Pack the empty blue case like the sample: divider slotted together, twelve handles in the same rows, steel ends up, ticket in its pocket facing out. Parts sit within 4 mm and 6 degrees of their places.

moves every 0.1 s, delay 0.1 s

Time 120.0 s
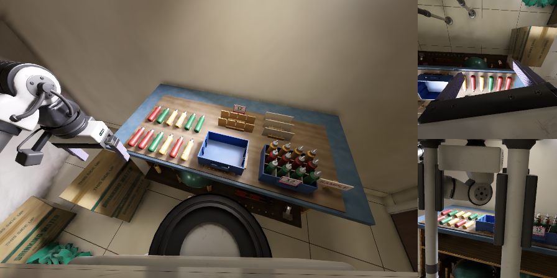C552 R426592303499600500400499501110e418561217

hold
R500497500
R500490500e500491500
R500483500e500483500
R500480500e500479500
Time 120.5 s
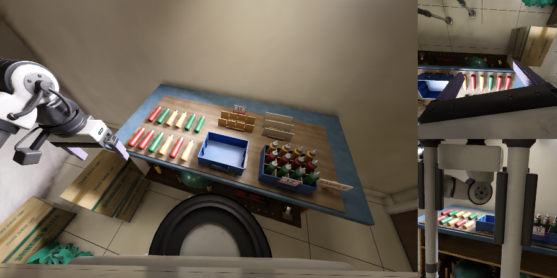C552 R426591303499600500400499501110e418560217

R500484500e500482499
R500491500
hold
hold
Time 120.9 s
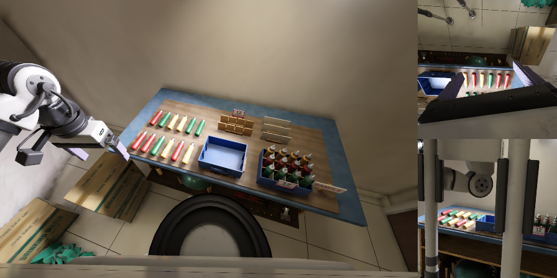C552 R426592303500600500400500501110e418561217

hold
hold
Re498505502
Re495515506
Re493524510
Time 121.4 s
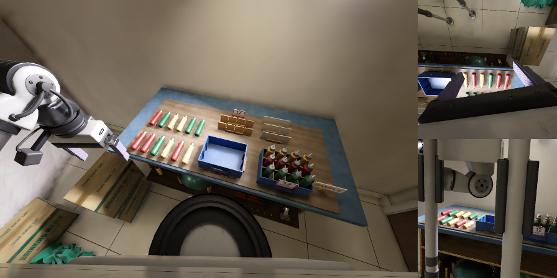C552 R426592303500600500400500501110e417563218

Re494523510
hold
hold
hold
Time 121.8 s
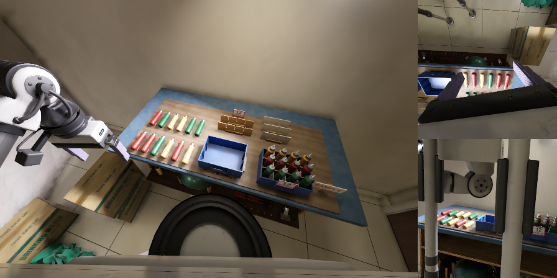C552 R426592303500600500400500501110e416569221

hold
B500501499
B502506493
B506514482
B510523471
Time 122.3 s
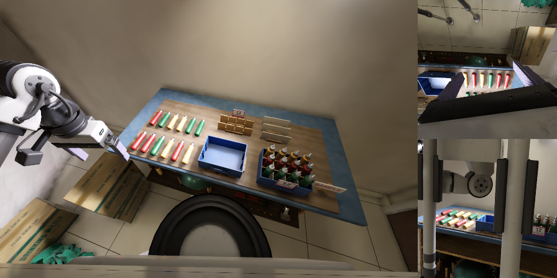C552 R426592303499600500400499501110e415569222

B513530462
B515535456
B516538452
B516538452
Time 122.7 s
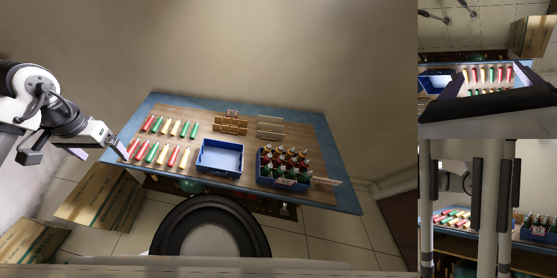C552 R426592303499600500400499501110e414569223

B515535455
B513530462
B510524470
B507516480
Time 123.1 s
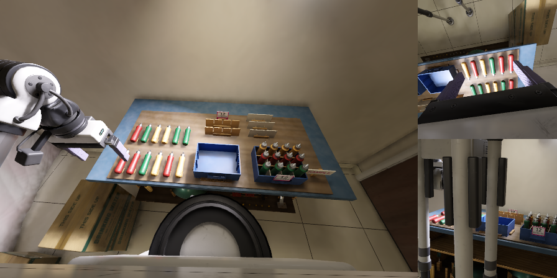C552 R426592303500600500400500501110e415569222

hold
hold
hold
hold
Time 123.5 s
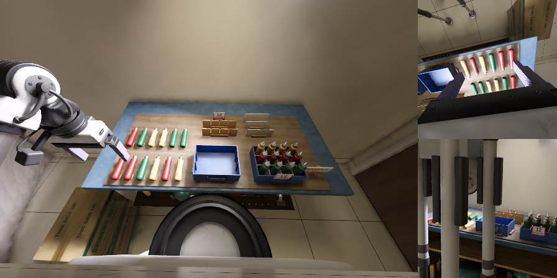C552 R426592303499600500400499501110e416569221

hold
hold
hold
R506503505500501500500e501490500
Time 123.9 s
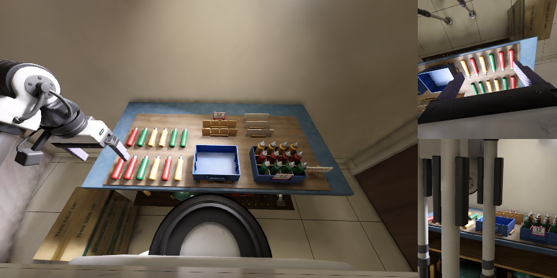C552 R426592303500600500400500501110e416569221

R514507512500504500500e501481503
R525511521500511500500e501469511
R534515528500517500493e500465519
R538518532500521500500e497475532
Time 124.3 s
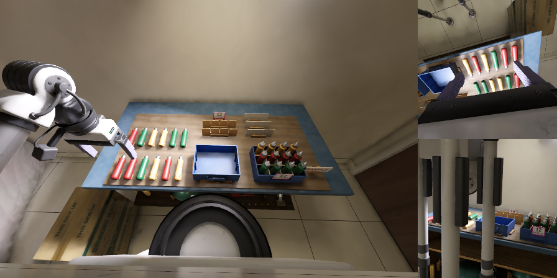C552 R434595309499600500401500511110e416558225

R540519533500522500480e493493543
R541519534500523499500e491505549
R541519534501523499473e494506551
R540519534501522500500
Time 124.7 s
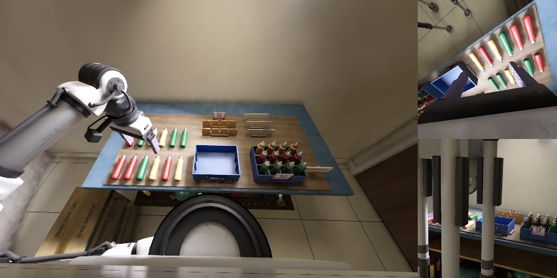C552 R450603323500600499409500542083e413557244

R540519534501522500481
R540519535500522500500
R540519534500522500484
R541519534500522499500e511507554
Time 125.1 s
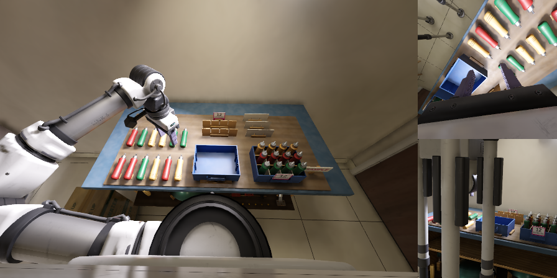C552 R466611337499600499427500568051e415560268

R540519534501522499490
R540519534501521500500
R540519533501521500500
R540519534500521500500
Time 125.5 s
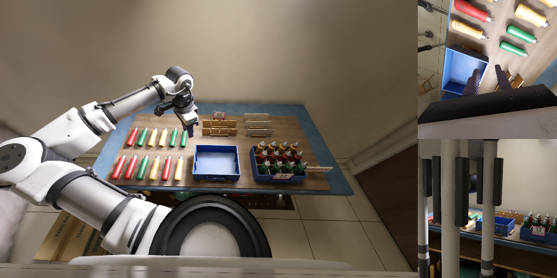C552 R483619351500600500451500587034e422564290

R540520534500521500500e526511546
R540521533500520500500e529508543
R539521533501519499497e531509540
R538521533501518499500
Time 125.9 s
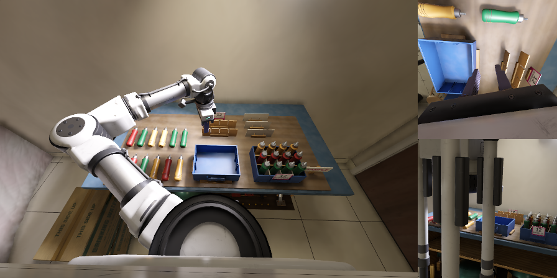C552 R500627365499600499479501598034e434568308

R536520531501516500500
R528516524501512500500
R519511516501508500500
R508505508
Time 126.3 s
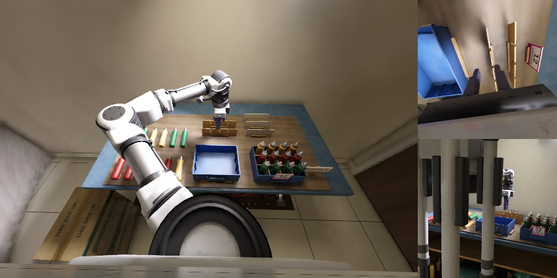C552 R513635377500600500500500600031e445573319

hold
hold
hold
R500500500
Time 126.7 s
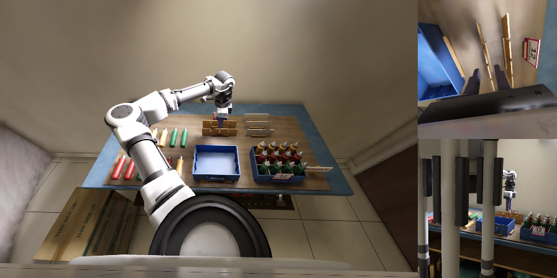C552 R514636378500600500502500600031e446574320

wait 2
R500507500500500500496
R500514500500500500491
R500521500
R500524501500500500493e500508500
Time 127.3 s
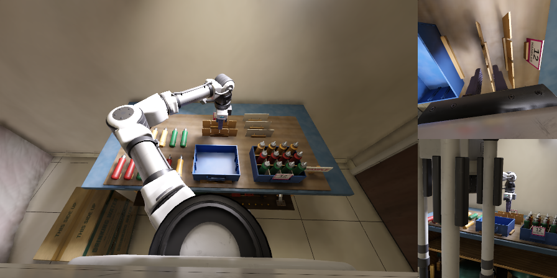C552 R514641378500600500502500600022e446577320

R501523500
R501518500
R501510500
R500504500
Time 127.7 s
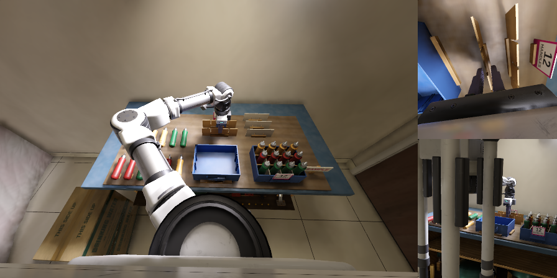C552 R514648378500600500502500600018e446579320

hold
R500500500500500500482
hold
hold
hold
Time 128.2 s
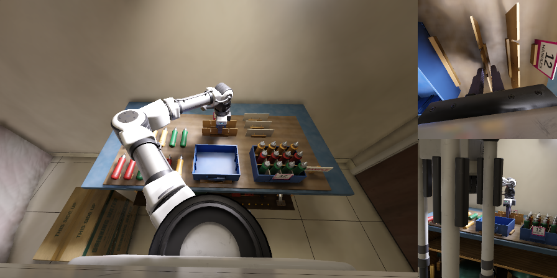C552 R514648378500600500502500600003e446579320

R500498500
R500492500
R499484500
R499476498
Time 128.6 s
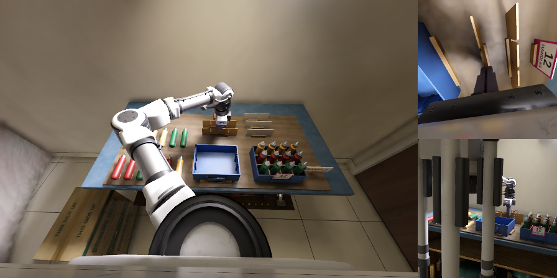C552 R514646378500600500502500600002e446578320

R499470495
R498469488500500499500e492482493
R497470479
R496475466500500498500
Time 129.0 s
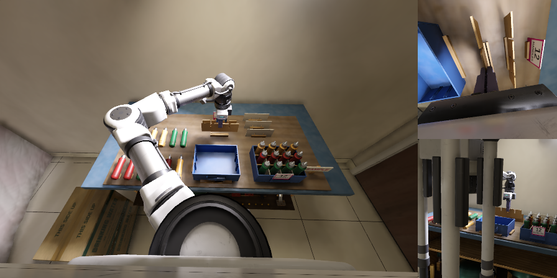C552 R514634375500600501502499600002e443571317

R494479456499500498500
R493486450499500498500e475494474
R493491448499500498500e475494472
R493495447499500498500e476498471
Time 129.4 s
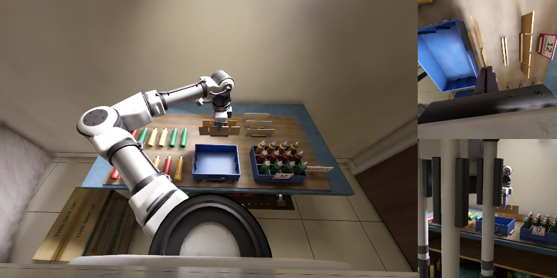C552 R512626357503600501502499600002e432569307

R493498447499500498500e477502470
R494502448499500498500e480504471
R494505451499500498500e480504470
R496506462
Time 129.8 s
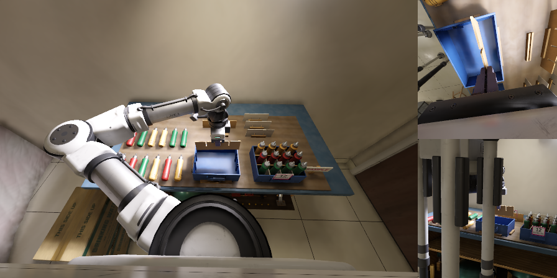C552 R509626335506600501501499600002e424570294

R497505475
R499504488
hold
hold
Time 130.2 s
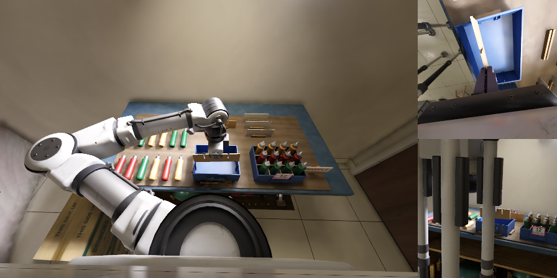C552 R508628326506600500501500600002e421571291

hold
R501501500
R502502500501501500500
R502505500
R500507500
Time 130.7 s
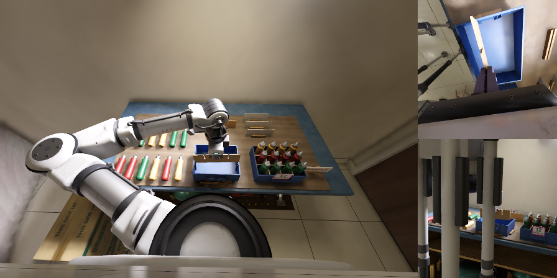C552 R508629326506600500502499600002e422571291

R499507500500500501500
R498506500
R499505500500500502500
R499504500
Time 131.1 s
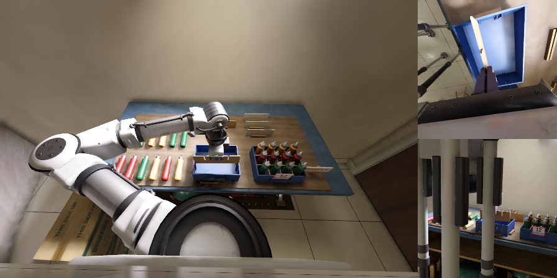C552 R508632326505600500502499600002e422572292

R499503500500500502500
R500503500500500502500
R501504500500500502500
R501505500500500502500
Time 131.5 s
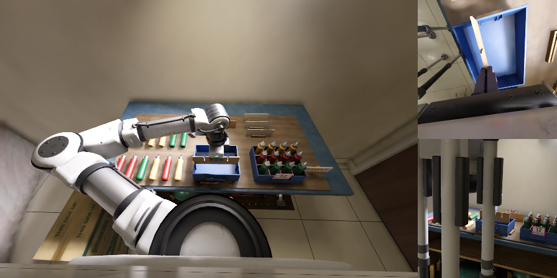C552 R508633326502600500502499600002e423572293

R501508500
R501512500500500502500
R501517500
R501519501
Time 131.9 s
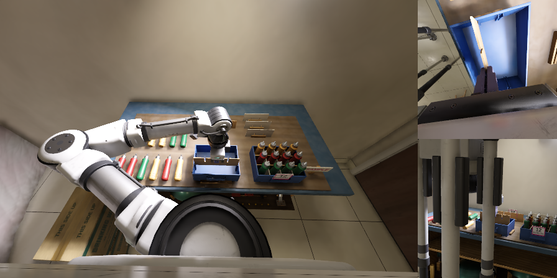C552 R508637326500600500502500600002e424573296

R501521500e502508503
R501520500
R500517500
R500513500
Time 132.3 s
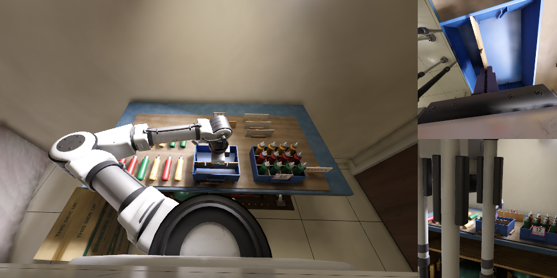C552 R509646326500600500503500600002e425578296

R500507500
hold
hold
R500500500
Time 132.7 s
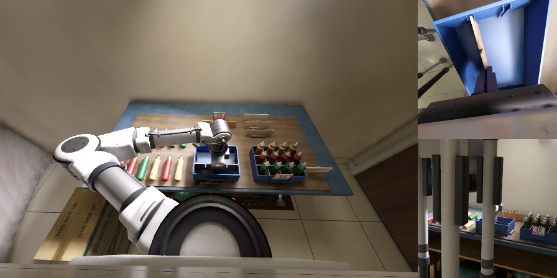C552 R509648326500600501502499600002e425579296

hold
hold
hold
R500500500500500500514
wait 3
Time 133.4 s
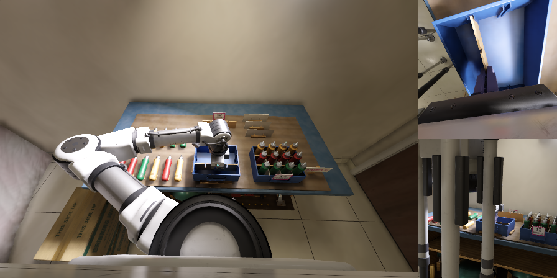C552 R509648326500600500502500600010e425578296

hold
hold
R500498500
R500491500
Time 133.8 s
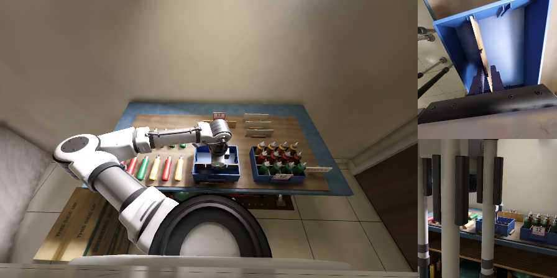C552 R509648326500600500502500600016e425578296

R500483501
R500476503
R501475509
R502478521
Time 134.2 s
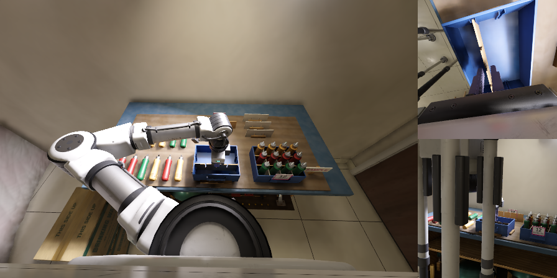C552 R509639328500600501502499600016e425574297

R503483534500500500505
R504488545e513493519
R505493551500499500510e517494523
R505496553e520498525
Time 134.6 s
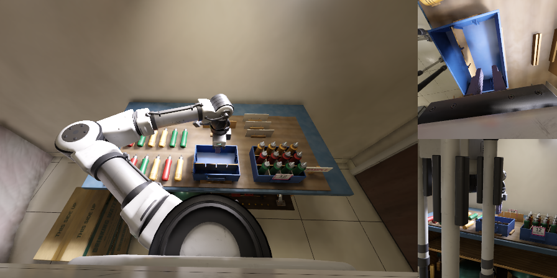C552 R510633345500600500502500600026e430571304

R505499554500500500504e521502525
R505501554e523503525
R505503554e525502525
R505504554e526502524
